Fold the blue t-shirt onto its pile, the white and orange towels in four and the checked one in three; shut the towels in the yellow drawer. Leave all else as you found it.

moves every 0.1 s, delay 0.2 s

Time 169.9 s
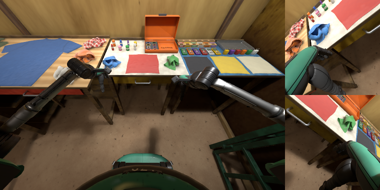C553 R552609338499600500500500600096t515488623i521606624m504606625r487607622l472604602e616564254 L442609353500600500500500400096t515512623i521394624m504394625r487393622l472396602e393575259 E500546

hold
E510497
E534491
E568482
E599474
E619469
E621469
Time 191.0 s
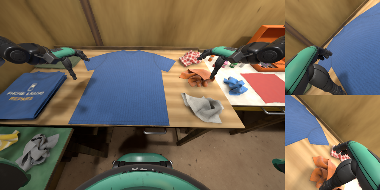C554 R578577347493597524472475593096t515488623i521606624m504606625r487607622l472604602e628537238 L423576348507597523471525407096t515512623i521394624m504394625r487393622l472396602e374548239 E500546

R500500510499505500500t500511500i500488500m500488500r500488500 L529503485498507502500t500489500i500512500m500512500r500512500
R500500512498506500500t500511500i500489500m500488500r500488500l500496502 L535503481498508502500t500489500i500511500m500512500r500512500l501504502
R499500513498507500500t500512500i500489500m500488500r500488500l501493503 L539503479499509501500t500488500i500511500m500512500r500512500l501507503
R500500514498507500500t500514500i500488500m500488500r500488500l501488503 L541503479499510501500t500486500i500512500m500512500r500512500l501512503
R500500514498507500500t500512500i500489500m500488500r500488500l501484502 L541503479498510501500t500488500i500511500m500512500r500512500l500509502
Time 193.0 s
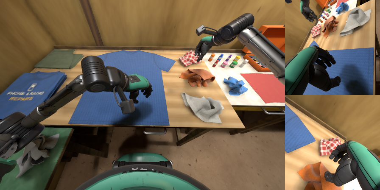C554 R578578374499600509515491598036t515521624i521572625m504572625r488573622l473575610e611554271 L501584306505600508419509442036t515479624i521428625m504428625r488427622l473425609e405577271 E500546

R499500514498507500500 L541503479499509501500
R500500514498506500500 L541503479498509502500
R500500514498506500500 L541504479498510502500
R500501513498507500500 L541504478498510501500
R499500513498507500500 L540503478499509501500
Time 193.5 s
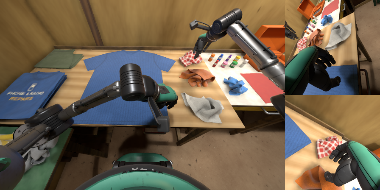C554 R577578382500600505528495596036t515521624i521572625m504572625r488573622l473575610e603554279 L523587295503600504410504456036t515479624i521428625m504428625r488427622l473425609e426580280 E500546

R500500512498506500500 L536503480499508501500
R500500511498505500500 L532503483499508501500
R500500508499504500500 L524502488499506500500
R499500505499503500500 L515501492499503500500
L507500496
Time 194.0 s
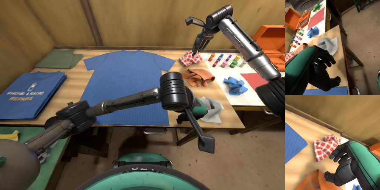C554 R577579388500600501538500592036t515521624i521572625m504572625r488573622l473575610e595551286 L543589284500600501404500472036t515479624i521428625m504428625r488427622l473425609e445580284 E500546

hold
hold
hold
B502503500
B509512499
B518523497
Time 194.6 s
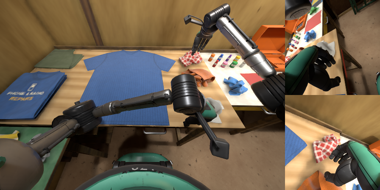C554 R577579390500600500541500591036t515521624i521572625m504572625r488573622l473575610e593551288 L548589282500600500403500475036t515479624i521428625m504428625r488427622l473425609e449580284 E500546

R496500503500500499500 L496500502500501499500 B526533496
B530538496
B530539496
L500499500 B526534497
B518524497
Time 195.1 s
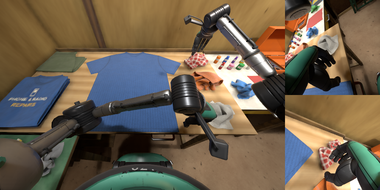C554 R577579390500600500541500591036t515521624i521572625m504572625r488573622l473575610e593551288 L548589282500600500403500475036t515479624i521428625m504428625r488427622l473425609e449580284 E500546

B509511498
R504499497
hold
hold
hold
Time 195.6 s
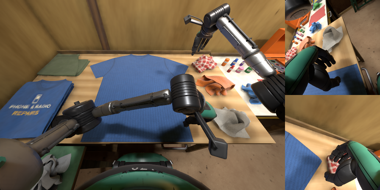C554 R577579390500600500541500591036t515521624i521572625m504572625r488573622l473575610e593550287 L548589282500600500403500475036t515479624i521428625m504428625r488427622l473425609e450580283 E500546

hold
hold
hold
hold
hold
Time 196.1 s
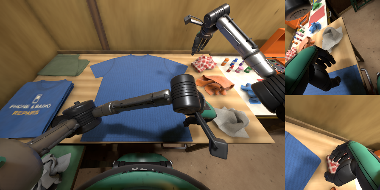C554 R577579390500600500541500591036t515521624i521572625m504572625r488573622l473575610e593551287 L548589282500600500403500475036t515479624i521428625m504428625r488427622l473425609e449580284 E500546

R499504501 L499502500
R498510501 L499506499
R498518502 L499511498
R497524503500499500500 L498514498500499500500
R497529504 L498517497
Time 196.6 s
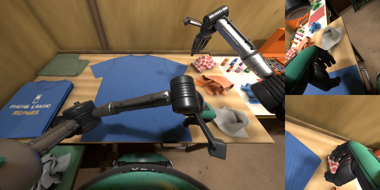C554 R577581390500600500541500591036t515521624i521572625m504572625r488573622l473575610e593551288 L547590282500600500403500475036t515479624i521428625m504428625r488427622l473425609e449580284 E500546

R496532504 L498519497
R496532504 L498520497500499500500
R497530503501499500500 L498519498
R497526503 L499518497
R499523502 L499517498
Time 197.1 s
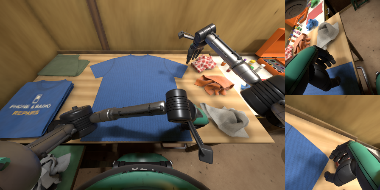C554 R575597392500600500540500592036t515521624i521572625m504572625r488573622l473575610e590557288 L547600280500600500403500474036t515479624i521428625m504428625r488427622l473425609e445584280 E500546

R499520501 L499517499
R499518500 L499516500
R499514500 L500513500
R500512500 L500511499
R500509500 L500509499
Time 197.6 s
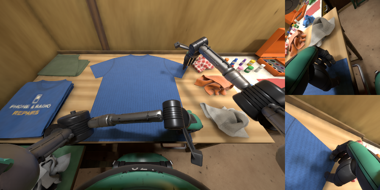C554 R574609393500600500539500592036t515521624i521572625m504572625r488573622l473575610e587561287 L546609280500600500404500474036t515479624i521428625m504428625r488427622l473425609e442587277 E500546

R501506500 L500506500
hold
hold
R500502500 L500503500
R500504500 L500505500
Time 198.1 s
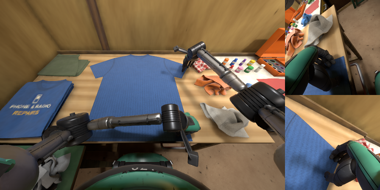C554 R575613393500600501539500592036t515521624i521572625m504572625r488573622l473575610e586562287 L546613280500600500404500474036t515479624i521428625m504428625r488427622l473425609e441588276 E500546

hold
R500504500499500500500 Lt500499501
R500504500
Rt499500501
Lm500500501
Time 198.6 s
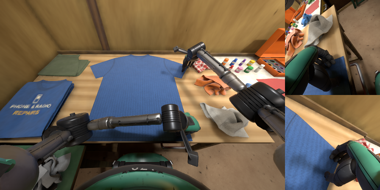C553 R575613394500600501539500592036t515521624i521572625m504572625r488573622l473575610e586563288 L546613280500600501404500474036t515479624i521428625m504428625r488427622l473425609e441588276 E500546

Ri500499500m500499500r500498500 Lt500498500i500501500m500501501r500502500l500501500
R500504500500500500500t500505499i500497500r500494500l500494500 L499505500500500499500t500495499r500506500l500506500
Rt501512497i500493499m500496499l500493500 L498504500500500498500t501489498i500505499m500502499
R501503500501500499500t502521495i500489498m500494499 L497504500t502481495i500509498m500504498l500505500
R501503500t503525492i500487496m500493498r500498500l500497500 L497503500t503475492i500513497m500507498r500502500
R501502500500500500500t502523491i500487496m500492498r500497500l500497500 L498503500t503473490i500514496m500508498r500502500l500502500
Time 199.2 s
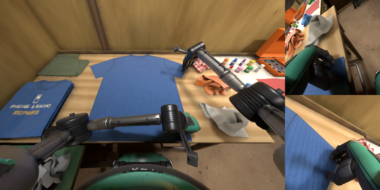C553 R574613394500600501539500592030t515525624i521570625m504571625r488568622l473571610e586563288 L546613280501600501404501474032t514476624i521430625m504429625r488432622l473429609e440588276 E500546

Rt501514495m500494499r500496500l500496500 L498502499t502481492i500511497m500507499r500502500l500503500
Rt500506498i499494499r500496500l500496500 L497501499t501489496i499509498m500506499r500504500l500504500
Rt501506498i499492498m500497500r500496500l500496500 L497501498t501490496r500504500l500504500
Rt500506498i499492498m500497500r500496500l500496500 L497501499i499510497m500505499r500504500l500504500
R500501500i500491498m500497500 L497501499t502489495i500511496m500505499r500504500l500504500
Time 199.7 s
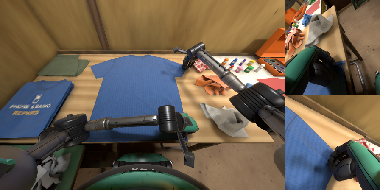C554 R575614393500600501539499592000t517548618i521560623m504561623r488563622l472565610e586563287 L545614279502600501404502474000t517454618i521439623m504437623r488435622l472434609e438588275 E500546

Rt501508497i500490498m500497500r500497500l500497500 L497502499
Rt501510496i500489497m500497500 L497502499t502487494i500513496m501506499
Rt501512495i499488496m500496499r500497500l500497500 L497501499t502483492i500515495m501506498r500502500l500501500
Rt502513494i499487495m500496499 L497502499m500507498l500501500
Rt502516492i499485494m500495498r500497500l500497500 L497502499t502482491i499516494r500502500l500502500
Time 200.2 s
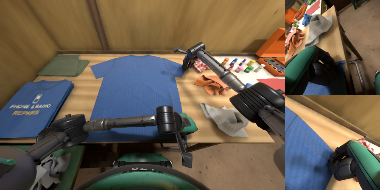C554 R575614393500600501539499592000t517547619i521558624m504557623r488558622l472560610e586563287 L543613279502600501404502474000t516454619i521440624m504439624r488440622l472439609e437589275 E500546

L497502499t502481490m500508497r500502500
Rt502514493i500485495 L498502499i498517494r500502500l500502500
Rt502513494i500486495m501496499r500499500 Lr500502499
Rt502513494i499485495r500499500l500499500 Lm501508497
Rt503517491i498483493m501494498r500498500 Lt503480490i500518493r500502499l500501500
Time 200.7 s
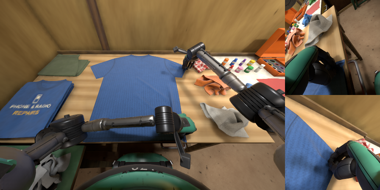C553 R575614393500600501539499592000t516549619i521558625m504555623r488555622l472557610e586563287 L542613279502600501404502474000t516453620i520440625m504440624r487442622l472441609e436589275 E500546

Rt503518490i499482493m500493497l500498500 Lr500502500
Rt503519490 Lm500508497
Rr500499500 Lt502479489l500501500
Rt502520489i497482492m501493497r500499500l500499500 Lm500509497
Li498519493r500502500
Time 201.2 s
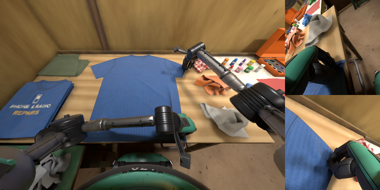C553 R575613393501600501539499592000t517549619i524556625m504554624r488553622l472555610e586563287 L542613279502600501404502474000t517453620i522440625m504441624r487444622l472443609e436589275 E500546

Rr500499500l501499500
L499503500l500501500
L499503500t503478488i500519492m501509496r500502499
Lt503477488
Li501520492
Lm500509496
Ll501501500
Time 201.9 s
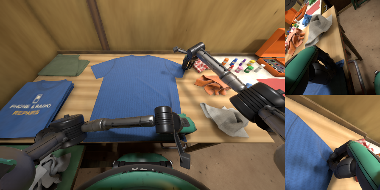C553 R574613394500600501539499592000t516550619i523556625m505555624r488551622l473553610e586563287 L542613279502600501404503474000t516454620i519440625m505441625r487445622l472444609e436589275 E500546

Lm500510496r500502500
R500501499 L499502499
R498499499499499500500
R496495500 L498500500
R493491500500498500500 L496498500
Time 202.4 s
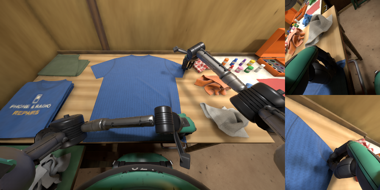C554 R574613393500600501539499592000t516550619i523556625m505555624r488551622l473553610e586563287 L542613279502600501404502474000t517454621i522440626m504442625r487446622l473445609e436588275 E500546

R491486500500497500500e503493502 L495495500
R490484500500497500500 L495493499
R490484500500497500500 L496493499
R490485500499496500500 L496493500t502477487
R491485500499497500500 L496493500
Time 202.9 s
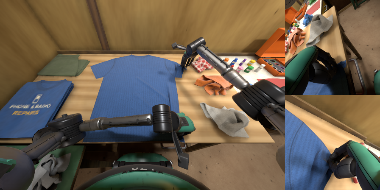C554 R570608393500600501535499594000t516550619i523556625m505555624r488551622l473553610e587561287 L540611278502600500404502474000t517454621i523440626m504442625r487446622l473445609e435588275 E500546

R491486500500497501500 L496494500
R493489500 L497496500
R496493500500499500500 L498497500
R497496500 L499498500
hold
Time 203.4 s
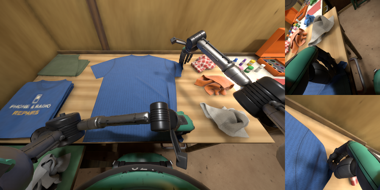C554 R566601393500600500530500595000t516550619i523556625m505555624r488551622l473553610e587559288 L538608279502600500404502474000t518454621i523440626m504442625r487446622l473445609e433587276 E500546

hold
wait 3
R498498500500499500500 L499498500
R495494500 L498497500
R491489500500498500500 L497496500
R487485500500497500500 L496494499
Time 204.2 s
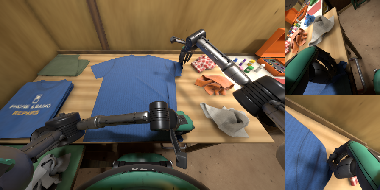C554 R565600393500600500529500596000t516550619i523556625m505555624r488551622l473553610e586558289 L538607279502600500404502474000t518454621i523440626m504442625r487446622l473445609e433587276 E500546

R484482500500496500500 L496492500
R482480500500496500500 L495492500
R482480500500496500500 L494492500
R482480500500496500500 L494492500
R482479500500496500500 L495492500
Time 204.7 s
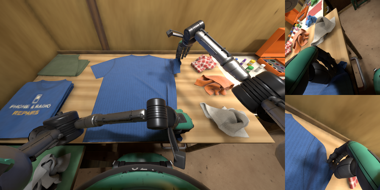C554 R557591393500600500524500597000t516550619i523556625m505555624r488551622l473553610e584556291 L536604279502600500404502474000t518454621i523440626m504442625r487446622l473445609e432586277 E500546

R481480500500495500500 L495492500
R481482499500495500500 L494492500
R480483500500496500500 L493492500
R479485500500496500500 L493493500
R478486500500496500500 L492493500
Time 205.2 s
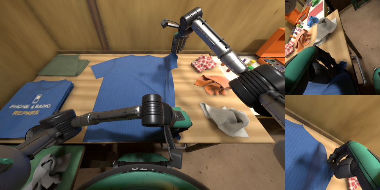C554 R547581393500600500515500599000t516550619i523556625m505555624r488551622l473553610e580552293 L532600279502600500404502474000t518454621i523440626m504442625r487446622l473445609e430585277 E500546

R477487500500495500500 L491494500
R476488500500495500500 L491494499
R475488500500495500500e488490505 L490495499
R475489499500495500500 L490495500
R478489500500496500500 L492494500
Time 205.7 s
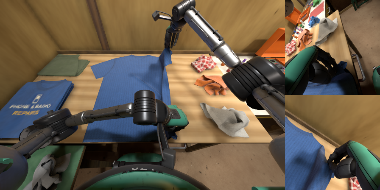C554 R535574393500600500507500600000t516550620i522556625m505555624r488551622l473553610e574548296 L528596279502600500404502474000t518454621i523440626m504442625r487446622l473445609e427584277 E500546

R480492500500496501500 L493495500
R486493500 L495496500
R492496499500499500500 L496498500
R496498499500499500500
R498499500
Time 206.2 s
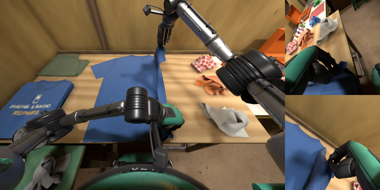C554 R525569393500600500501500600000t516550620i522556625m505555624r488551622l473553610e568545298 L524594279502600500404502474000t518454621i523440626m504442625r487446622l473445609e423583277 E500546

hold
hold
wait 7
R498501500500499500500 L499500499500500499500
R494503500 L498501499
R488507499501497500500 L496502500499501498500
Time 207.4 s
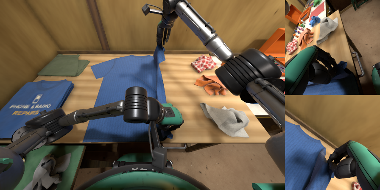C554 R524569393500600500500500600000t516550620i522556625m505555624r488551622l473553610e567544299 L524594279502600500404502474000t518454621i523440626m504442625r487446622l473445609e423583277 E500546

R484510499502495500500 L494503500499502498500
R480512499502495500500 L492504500498502498500
R478513500503495500500 L491504500498502497500
R478514500503494500500 L491505500498502497500
R478514499502494500500 L491505500498503497500
